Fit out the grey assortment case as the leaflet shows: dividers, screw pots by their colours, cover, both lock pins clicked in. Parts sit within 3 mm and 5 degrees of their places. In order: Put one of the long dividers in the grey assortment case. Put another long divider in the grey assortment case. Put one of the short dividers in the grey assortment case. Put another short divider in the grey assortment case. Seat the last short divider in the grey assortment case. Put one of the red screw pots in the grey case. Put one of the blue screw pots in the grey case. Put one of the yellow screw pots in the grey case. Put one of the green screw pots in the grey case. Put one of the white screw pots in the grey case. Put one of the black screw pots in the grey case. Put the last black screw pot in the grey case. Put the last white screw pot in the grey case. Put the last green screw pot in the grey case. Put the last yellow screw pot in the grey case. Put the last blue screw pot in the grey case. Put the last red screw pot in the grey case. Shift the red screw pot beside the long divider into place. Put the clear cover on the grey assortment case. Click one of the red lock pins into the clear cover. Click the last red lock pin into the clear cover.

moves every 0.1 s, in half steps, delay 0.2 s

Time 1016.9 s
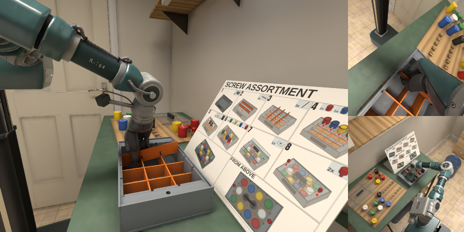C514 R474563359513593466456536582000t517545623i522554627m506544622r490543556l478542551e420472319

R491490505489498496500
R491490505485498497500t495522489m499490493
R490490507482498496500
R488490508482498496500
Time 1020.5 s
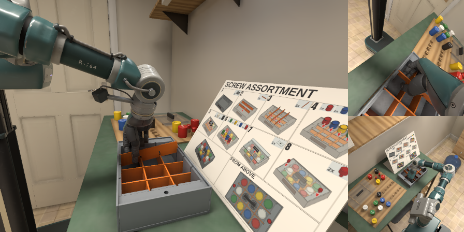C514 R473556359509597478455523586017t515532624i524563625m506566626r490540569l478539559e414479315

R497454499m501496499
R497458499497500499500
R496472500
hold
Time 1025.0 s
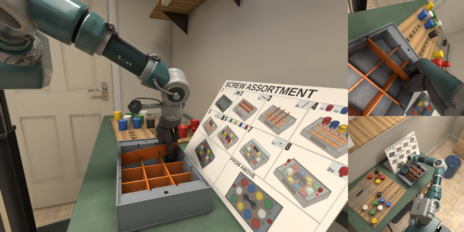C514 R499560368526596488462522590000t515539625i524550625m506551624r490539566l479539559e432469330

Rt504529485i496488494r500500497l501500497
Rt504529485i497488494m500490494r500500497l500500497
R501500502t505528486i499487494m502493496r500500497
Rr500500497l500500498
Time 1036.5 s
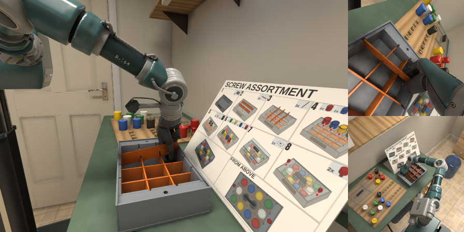C514 R499560368527595485468523592010t515533624i523560626m507555623r490541558l478541552e431469328

Rm499508502r499500507
R496500502t500502500m499508502r499500508l501499504
R498486501m499509502r500500508
R499470503m500508502r500500506e498486501
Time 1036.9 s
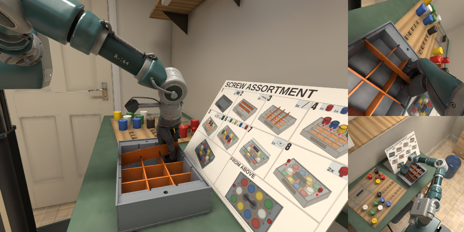C514 R499559367527595485468524592014t515531624i524562626m506559625r490540566l478539558e431469328

R497456504m500507501r500500504
R494452501m500501500r500500498
R495454498498500501500m500497499r500500495
R497456499m500496499
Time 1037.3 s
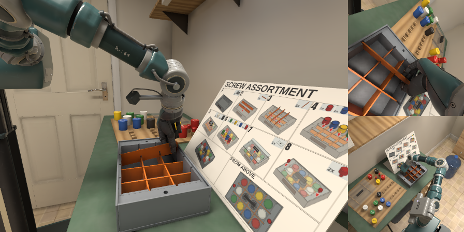C514 R500552368527595485468524592018t515531624i524562626m506566626r490540572l479539559e429466327

R498456501r500500498
R496460502r500500498
R496474500
hold
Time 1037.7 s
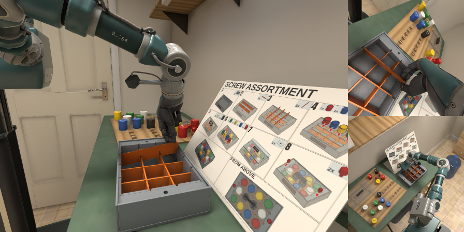C514 R499544367526595485468524592016t515531624i524562626m506563625r490540567l479539559e427464326

hold
hold
hold
Rt500496501i500506501m500496498
Rt500483503i498521503m499485486
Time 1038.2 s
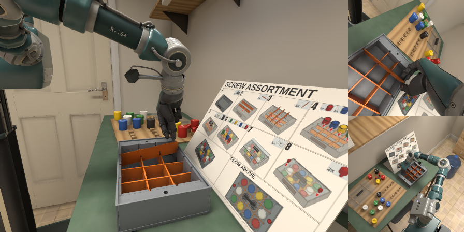C514 R499543367526595484468524592016t515531624i524562626m506563625r490540566l479539559e427464325

R496498502t500470502i497532501m499482468
Rt500463498i494534497m500486458
Rt501471496i495524495m501496469
Ri494513496m501499484
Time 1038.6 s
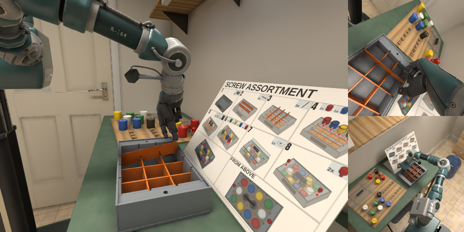C514 R499543367526595484468524592049t515504627i521593627m505543594r490540566l479539559e427464325

Rt500494498m501499494
Ri498502500m500500495
hold
Rm500501498
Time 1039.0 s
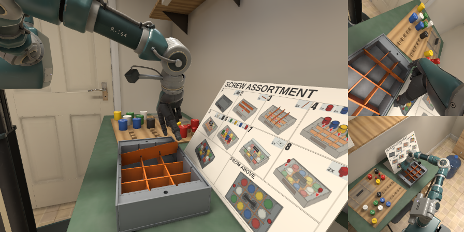C514 R499543367526595484468524592071t515488623i515606623m506543576r490540566l479539559e427464325

hold
Rt500502501i500495502
R500496496506502499500t500504502
R504496489516506501500i500497501
R506498481523508502500t500502501i500499500
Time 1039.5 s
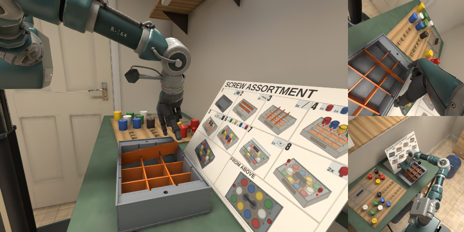C514 R499542367526595485468524592070t515489623i515604624m506544574r490540566l479539559e426464325

R508498476526508503500
R511496477527508500500
R508498480525508501500
R505498488518506500500
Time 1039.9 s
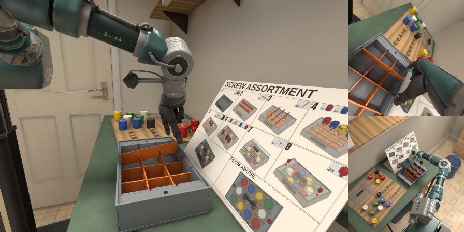C514 R501542363525597499473508596066t515491624i515601625m506544574r490540566l479539559e424469322

hold
R497498499502502499500
hold
R496498500
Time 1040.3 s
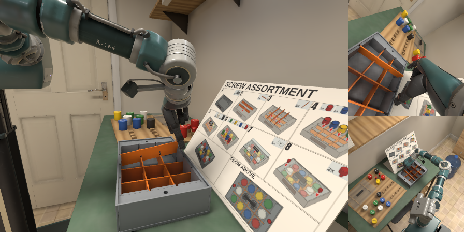C514 R503542361525596508476498597066t515492624i515601625m506544574r490540566l479539559e424471322

R496506502
R496520502
R496532502
R496534500
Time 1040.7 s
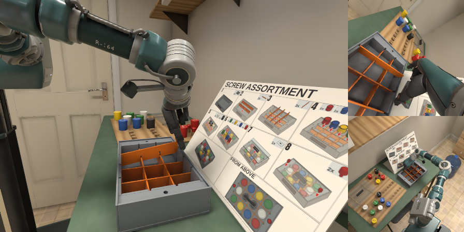C514 R503543361525596508476498597066t515492624i515601625m506544574r490540566l479539559e425471322

R496534500
R497532499500500500500
R498522501
R496510502
